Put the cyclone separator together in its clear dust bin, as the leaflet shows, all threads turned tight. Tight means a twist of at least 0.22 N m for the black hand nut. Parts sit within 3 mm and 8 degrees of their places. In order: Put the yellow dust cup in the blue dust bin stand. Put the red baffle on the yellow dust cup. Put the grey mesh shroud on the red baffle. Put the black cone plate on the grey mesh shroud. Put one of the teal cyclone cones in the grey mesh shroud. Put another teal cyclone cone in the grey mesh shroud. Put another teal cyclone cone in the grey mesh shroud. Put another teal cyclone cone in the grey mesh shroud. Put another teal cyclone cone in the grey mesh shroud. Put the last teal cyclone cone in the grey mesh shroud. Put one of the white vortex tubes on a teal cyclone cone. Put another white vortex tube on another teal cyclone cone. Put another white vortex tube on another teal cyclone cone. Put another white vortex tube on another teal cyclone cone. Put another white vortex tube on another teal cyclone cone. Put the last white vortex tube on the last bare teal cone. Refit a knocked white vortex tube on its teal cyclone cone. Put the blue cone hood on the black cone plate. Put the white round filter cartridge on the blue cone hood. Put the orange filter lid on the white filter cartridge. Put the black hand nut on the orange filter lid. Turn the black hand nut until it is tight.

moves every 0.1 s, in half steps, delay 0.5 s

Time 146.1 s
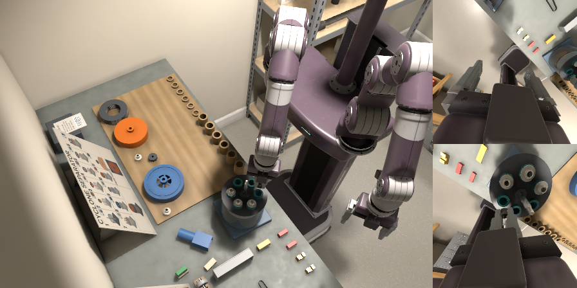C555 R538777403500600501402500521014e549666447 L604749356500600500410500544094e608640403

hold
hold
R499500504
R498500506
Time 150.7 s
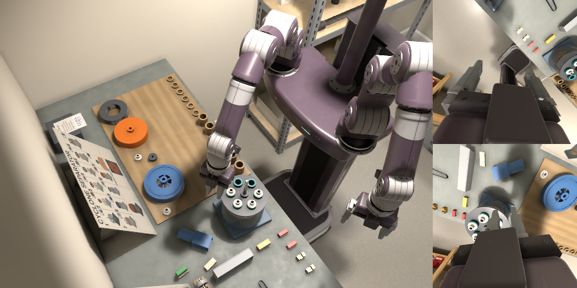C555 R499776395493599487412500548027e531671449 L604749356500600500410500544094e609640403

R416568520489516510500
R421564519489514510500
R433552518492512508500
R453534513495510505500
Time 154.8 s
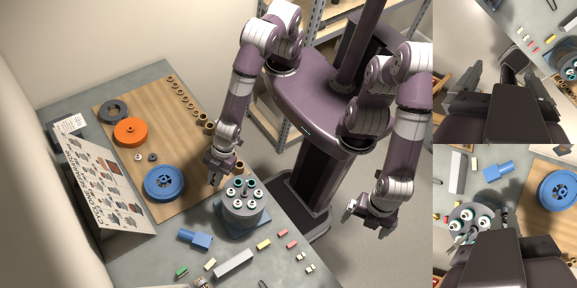C555 R503780407482594470413499550014e531668456 L604749356500600500410500544094e608640403

R508514500
hold
hold
hold
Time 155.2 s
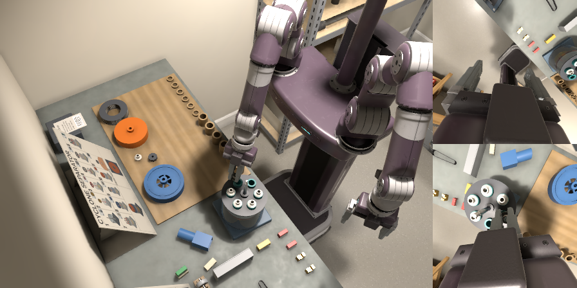C555 R519776410486594469408500540014e540661459 L604749356500600500410500544094e608640403

hold
hold
hold
hold
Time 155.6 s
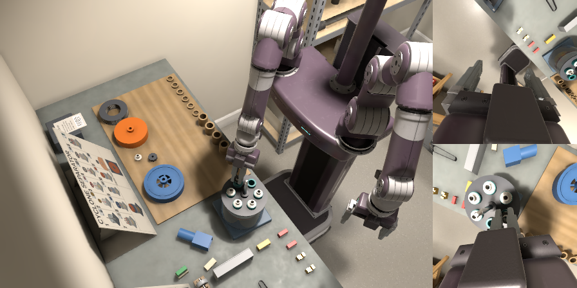C555 R520779409487594469408500540014e541663458 L604749356500600500410500544094e608640403

hold
R501510504
R503520505
R503524503500498500500
R501520502e501520498 Le500498500
R501512502
hold
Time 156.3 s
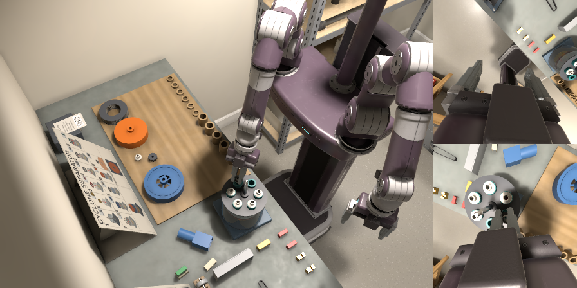C555 R520779409487594469408500540014e541663458 L604749356500600500410500544094e609640403

hold
hold
R499498504500500500510
hold
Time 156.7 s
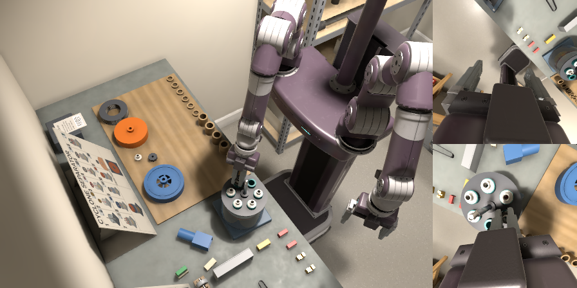C555 R521784409487594469408500539014e540666456 L604749356500600500410500544094e608640403

hold
hold
R501496502
R502484507
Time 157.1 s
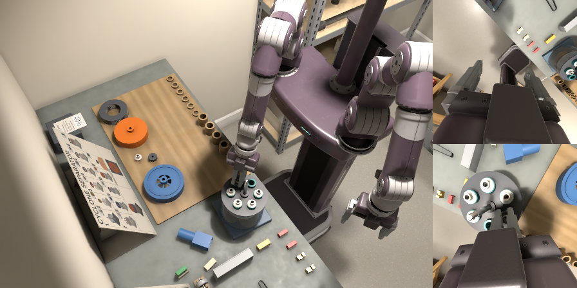C555 R521784409487594469408500539016e541667456 L604749356500600500410500544094e608640403

R501472513500498500500e512488532 Le500498500
R486474521500502500500e506492541 Le500496500
R466482528500508500503
R435500535502518499500
R413518539505526497500
R402528543505528497500
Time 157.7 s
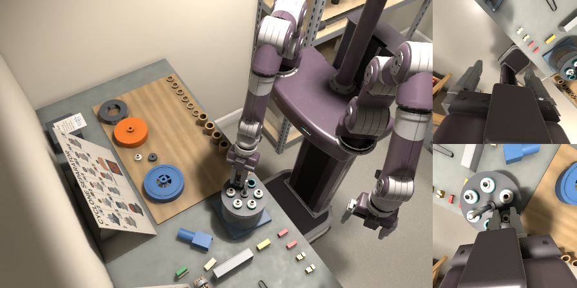C555 R521783410487594469408500539024e541666457 L604749356500600500410500544094e608640403

R400530544505528497500
R401530547505528497500
R403528547505528497500
R404526545504528499500
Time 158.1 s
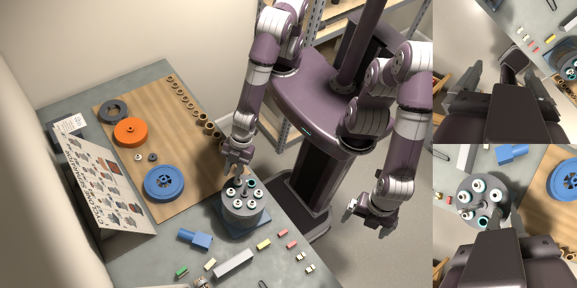C555 R514779415485594470410500544027e539665464 L604749356500600500410500544094e608640403

R404528545504526499500
R404528543502524499500
R404528543503524497500
R404528543505524497500
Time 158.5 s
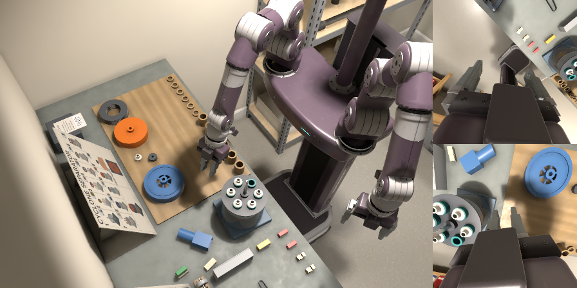C555 R494786423483596477421501561027e527671464 L604749356500600500410500544094e608640402

R406528544504522499500
R406528544502520499500
R406528542503520497500
R411526539503518497500
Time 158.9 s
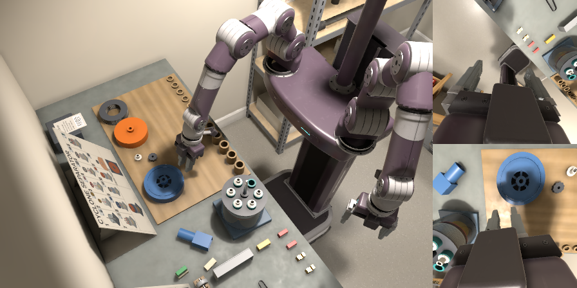C555 R474792431482597483434501575027e515678466 L604749356500600500410500544094e608640402

R418524537502516499500
R439518529502512501500
R460512519502508501500
R481504510
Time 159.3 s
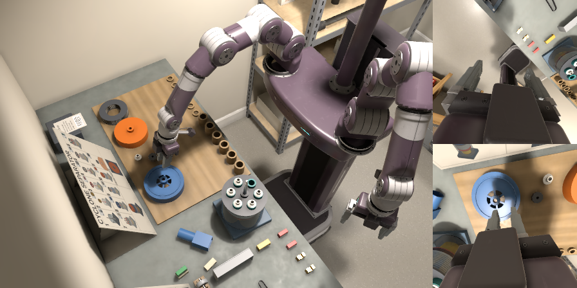C555 R453798439483598488447501585027e503689470 L604749356500600500410500544094e609640403

hold
hold
hold
hold
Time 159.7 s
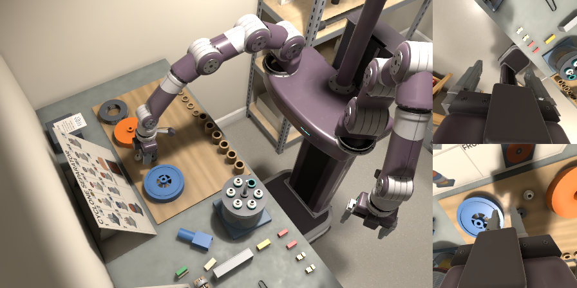C555 R437804446485599492456500590027e494702474 L604749356500600500410500544094e609640403

B500499500
B500490500
B500476499
B499465499
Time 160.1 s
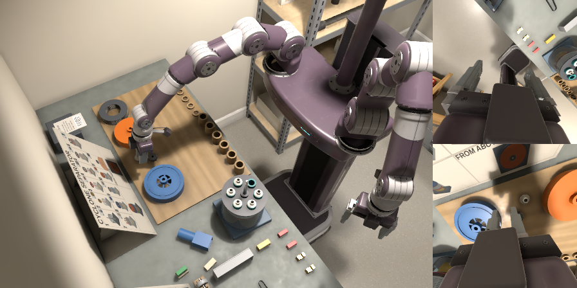C555 R434804447484599493458500591027e493704474 L604749356500600500410500544094e609640403

B499465499
B500476499
hold
hold
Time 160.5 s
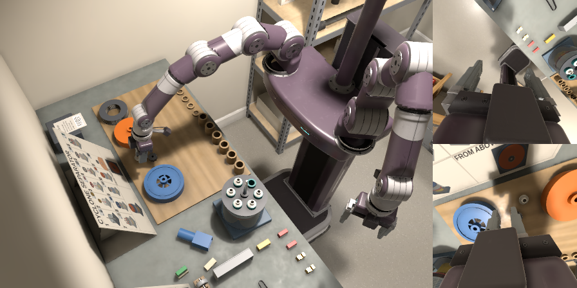C555 R433804449484598493458499591027e492704475 L603750357500600501410500544094e608640404

hold
hold
hold
hold
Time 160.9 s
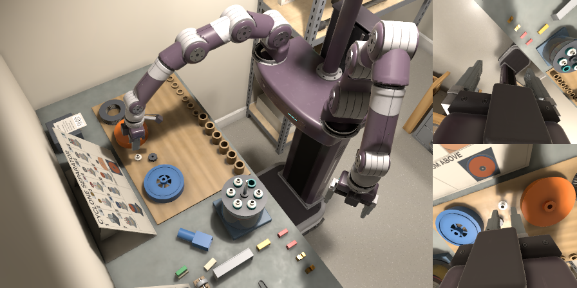C555 R425805463485598492458501591027e486704487 L594748372501600499410501544094e601640415

hold
hold
hold
R502514501
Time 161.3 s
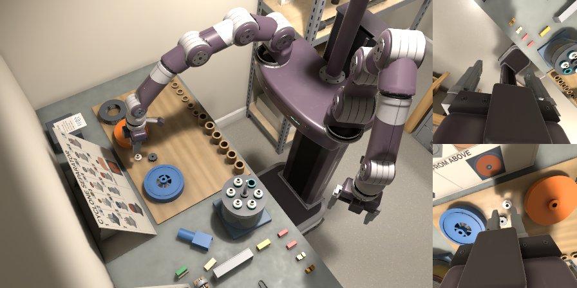C555 R427804459484598493458499591027e486704487 L597750368500600500410500544094e601640415

R498532501
R495548503
R496554501
R496552501
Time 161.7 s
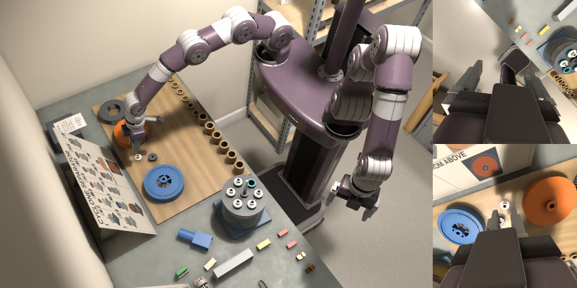C555 R426804460484598493458500591027e485704487 L596749369500600500410500544094e601640415

R498544499
R498530499
R500518500
R499508502
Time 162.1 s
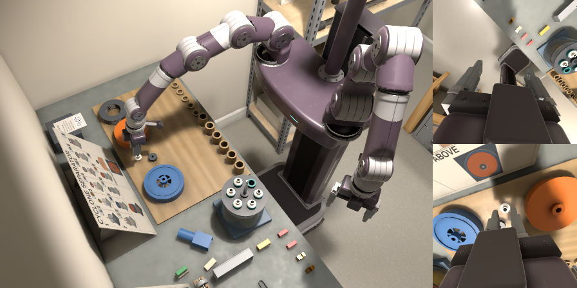C555 R426812460485599493458500591027e485710487 L596749369500600500410500544094e601640415

hold
hold
R502498501500500500473
hold
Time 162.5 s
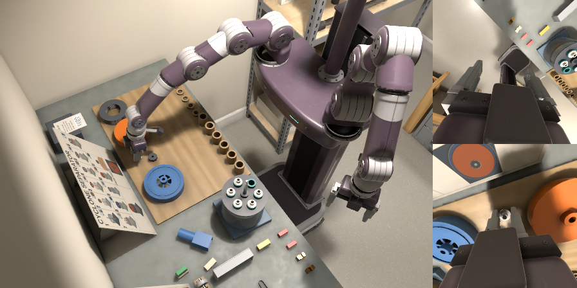C555 R425821460485599493458500591027e484720487 L596749369500600500410500544094e601640415

hold
hold
R501494502
R504480501
R511462497
